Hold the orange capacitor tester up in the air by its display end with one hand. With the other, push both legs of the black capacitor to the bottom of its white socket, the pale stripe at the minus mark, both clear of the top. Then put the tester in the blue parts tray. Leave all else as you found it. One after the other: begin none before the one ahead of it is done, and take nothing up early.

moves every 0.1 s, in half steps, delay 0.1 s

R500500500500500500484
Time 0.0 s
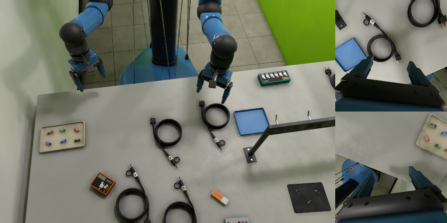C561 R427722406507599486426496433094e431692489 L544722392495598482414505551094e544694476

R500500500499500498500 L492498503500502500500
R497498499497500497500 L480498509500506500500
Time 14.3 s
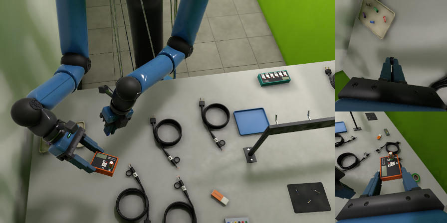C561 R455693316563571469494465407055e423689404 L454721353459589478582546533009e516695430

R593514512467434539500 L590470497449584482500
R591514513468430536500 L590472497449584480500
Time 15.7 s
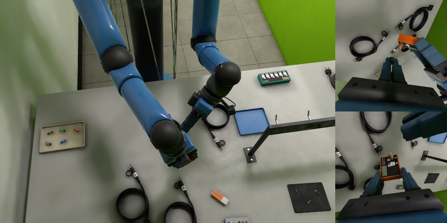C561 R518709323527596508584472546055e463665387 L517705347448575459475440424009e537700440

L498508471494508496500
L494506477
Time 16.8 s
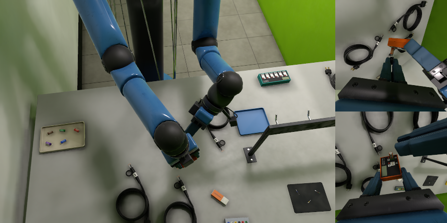C561 R518709323527596508584473547055e463664387 L515707339448575459471439426009e537699435

L488506472
L492506475499500498500
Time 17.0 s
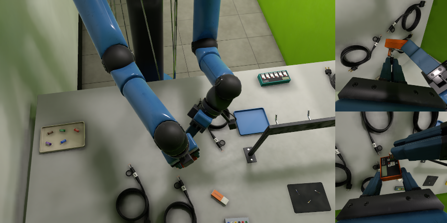C561 R518709323527596508584473547055e463664387 L514708337448575459470439426009e537698433

L496504482
L499504492
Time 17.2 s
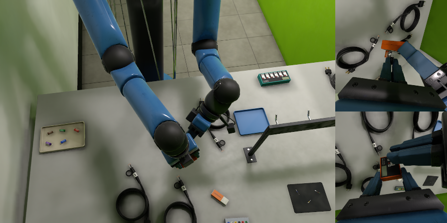C561 R518709323527596508584473547055e463664387 L514709334449575459470439427009e537697431

L501502497
L502500499
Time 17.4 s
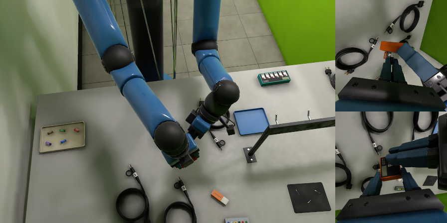C561 R518709323527596508584473547055e463664387 L514709334449575459470439427009e537697431

hold
hold
L500500500
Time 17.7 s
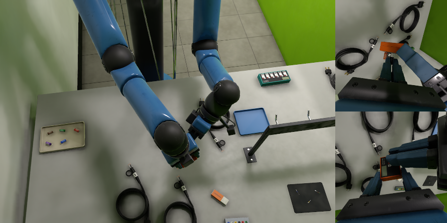C561 R518709323527596508584473547055e463664387 L514709334449575458470439427009e537697431

L501500497
L501500497
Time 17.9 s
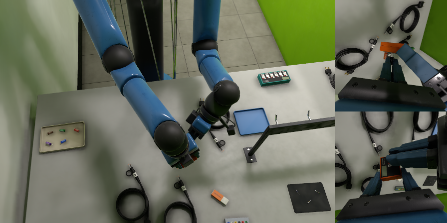C561 R518709323527596508584473547055e463664387 L514709334449575459470439427009e537697431

L501500497
L502502499
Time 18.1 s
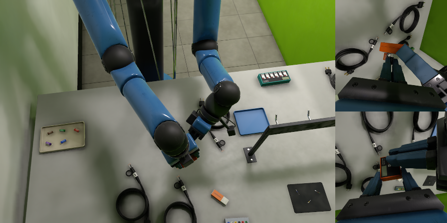C561 R518709323527596507584473547055e463664387 L514709333449575459470439427009e537697430

L502502499
R498498501 L502502499
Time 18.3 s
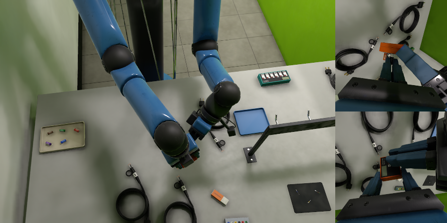C561 R518709323527596507584473547055e463665387 L514710333448575459470439427009e537697430

L503500497
L503498497
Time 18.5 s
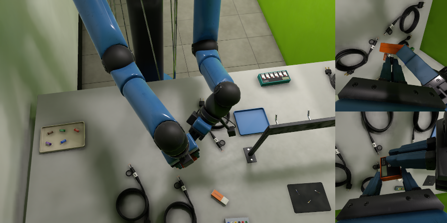C561 R518709323527596507584473547055e463665387 L515710333448575459470439427009e537697430

L503498497
L503502497
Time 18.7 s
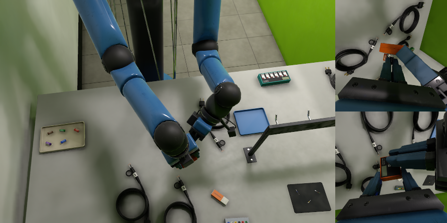C561 R518709322527596507584473547055e463665387 L515709333448575459470439427009e537697430

L505504496
L507506496
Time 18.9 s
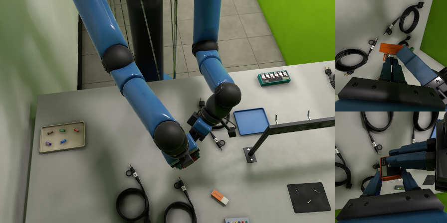C561 R518709322527596507584473547055e463665387 L515710332448575459470439427009e537697430

L508506493
L509506490
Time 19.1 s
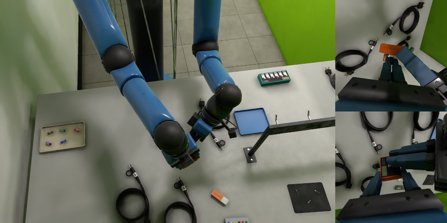C561 R518709322527596506584473547055e463665387 L515710332448575459470439427009e537697429

L508506491
L506504494
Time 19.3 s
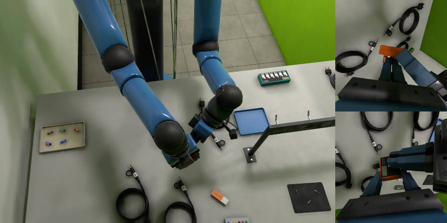C561 R518709322527596506584473547055e463665387 L515711331448575459469439427009e537697429

R496498506504498501500
hold
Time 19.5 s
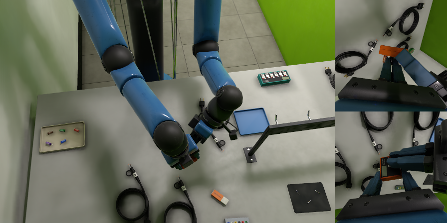C561 R519710322528596506584473547055e463665387 L516711331448575459470439427009e538697429

hold
R496496506 L502500499
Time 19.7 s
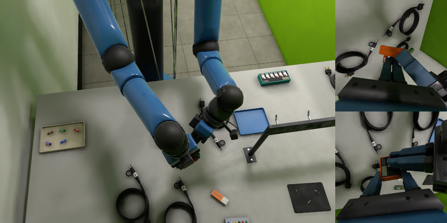C561 R519709322528596506584473547055e463665387 L516711331448575459470439427009e538697429

L500500500
L499498503
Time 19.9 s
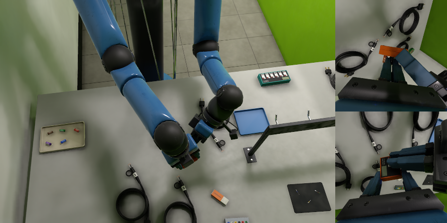C561 R518709322527596507584473547055e463665387 L516711331448575459470439427009e537697429

L498496505
hold
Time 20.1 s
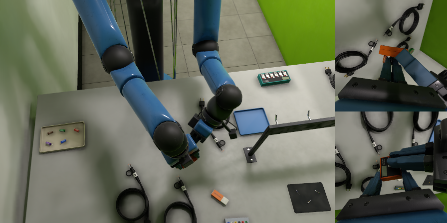C561 R518709323527596508584472547055e463664387 L515710332449575459470439427009e537697429

hold
hold
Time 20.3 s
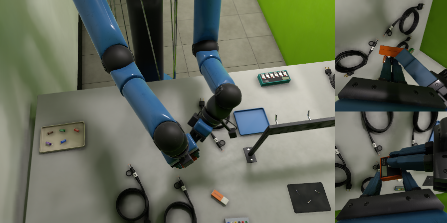C561 R518709323527596508584472547055e463664387 L515710332449575459470439427009e537697430

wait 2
L500498500500500500510
L500498500500500500504
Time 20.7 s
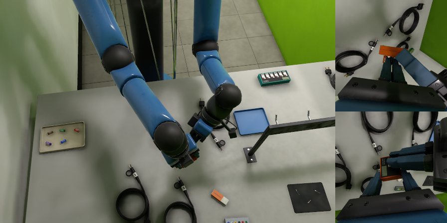C561 R518709323527596508584473547055e463664387 L515710332449575459470439427009e537697430

L501498502
L501496504
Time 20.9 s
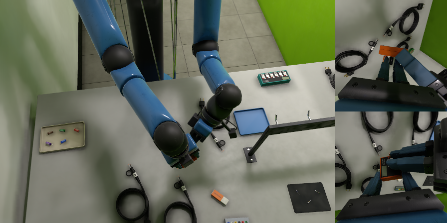C561 R518709323527596508584473547055e463664387 L515710332449575459470439427018e537697430

L502492506
L504484518
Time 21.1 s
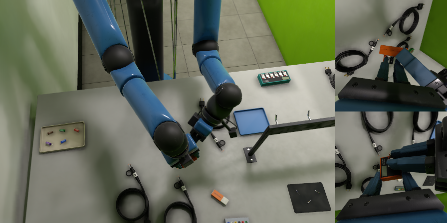C561 R518709323527596508584473547055e463664387 L516709333449575459470439427013e537697430

L507478533
L511476556500498500500
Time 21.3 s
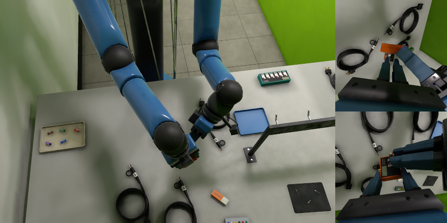C561 R518709323527596508584473547055e463664387 L517706337449575458470439427013e538698432

L518476572502494499540
L543484576503486497540
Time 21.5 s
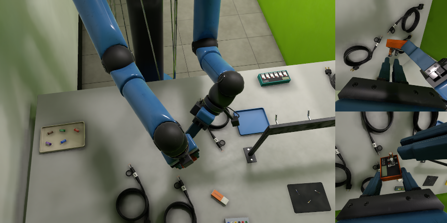C561 R518709323527596508584473547055e463664387 L519704344450575458472439426013e537699438

R501498502500502500500 L568496576505476496540
R511502509501510497500 L587504576506470498540
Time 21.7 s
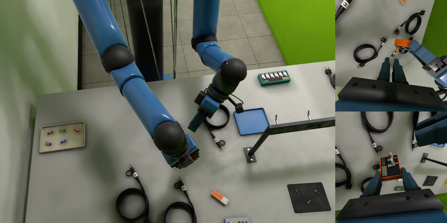C561 R518709323527596508585472546055e463664387 L528704354456577454480441422024e537701445

R526506521504522494500 L601510577506464498540
R547512539511540490500 L605512578505462496529
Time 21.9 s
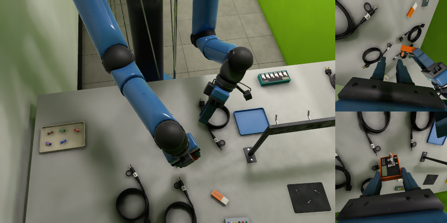C561 R522710326531595507588469535055e463666389 L540705363464578449491443419052e537702453

R567516553518558485500 L604510576503462497500
R582524567526572478500 L604510576501462497500
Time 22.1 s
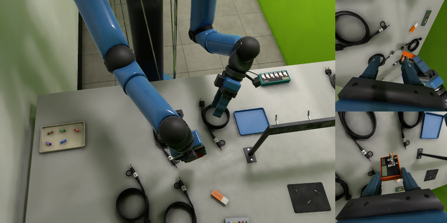C561 R528712331536593506591463517055e464670393 L549706369470579446499443418060e534702460

R591530574534580476500 L605510578501462497500
R596532577538580474500 L607510577501460497500
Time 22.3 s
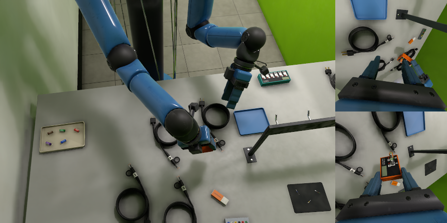C561 R541716341549587505585454476054e464676400 L563707380481579442514443419060e531702465

R599534578542578475500 L606510576499460498500
R597536579548576473500 L606510576497462499500
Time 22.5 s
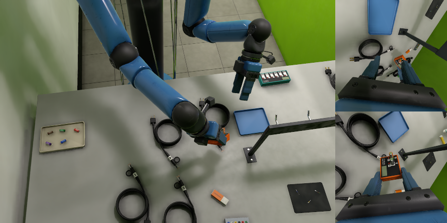C561 R552720350558581503569453444054e465680406 L575708388490578439526443422060e527702467

R596538577552574472500 L606510576496462499500
R594542578555570470500 L602510575496462499500
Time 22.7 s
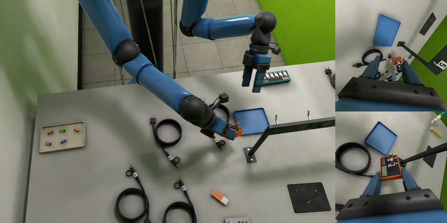C561 R563725358567574501545461420054e466683412 L587709396498577436537441428060e525702466

R594542576558566472500 L594510571496466499500
R585538570554558473500 L573506553496474499500
